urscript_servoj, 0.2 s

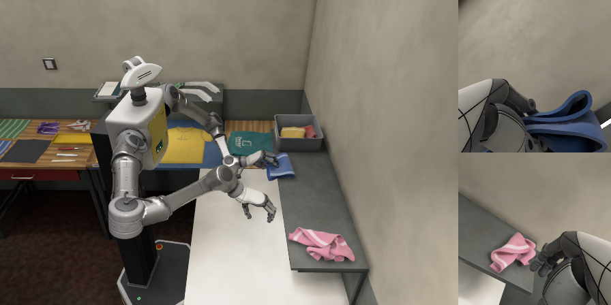R joints 57 88 -63 132 42 -59 75, 615 -337 496, 18 0 -98, 98 1 18, 59, tips 12 13 134, 24 88 136, 6 89 135, -11 89 131. L joints 29 38 -67 96 -64 -75 110, 656 168 336, 88 14 -45, -44 -7 -90, 5, tips 16 -38 135, 32 -57 135, 6 -62 137, -12 -58 133. Torso joints 943. Base. Camera 649 -1256 1485, -13 79 -61, 99 16 0
servoj([0.9998, 1.5300, -1.1039, 2.2974, 0.7315, -1.0260, 1.3078]) # right
rq_move(110) # right
set_thumb([0.012, 0.013, 0.134]) # right
set_index([0.024, 0.088, 0.136]) # right
set_middle([0.006, 0.089, 0.135]) # right
set_ring([-0.011, 0.089, 0.131]) # right
servoj([0.4982, 0.6685, -1.1702, 1.6837, -1.1122, -1.3153, 1.9186]) # left
rq_move(242) # left
set_thumb([0.016, -0.038, 0.135]) # left
set_index([0.032, -0.057, 0.135]) # left
set_middle([0.006, -0.062, 0.137]) # left
set_ring([-0.012, -0.058, 0.133]) # left
set_torso([0.943])
set_base([0.000, 0.000, 0.0000])

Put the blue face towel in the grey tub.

servoj([1.0003, 1.5307, -1.1035, 2.2979, 0.7325, -1.0259, 1.3078]) # right
servoj([0.4990, 0.6762, -1.1582, 1.7208, -1.0763, -1.3112, 1.8769]) # left
rq_move(255) # left
set_thumb([0.021, -0.073, 0.119]) # left
set_index([0.022, -0.040, 0.127]) # left
set_middle([0.006, -0.047, 0.130]) # left
set_ring([-0.011, -0.051, 0.130]) # left
set_base([0.000, 0.000, -0.0003])
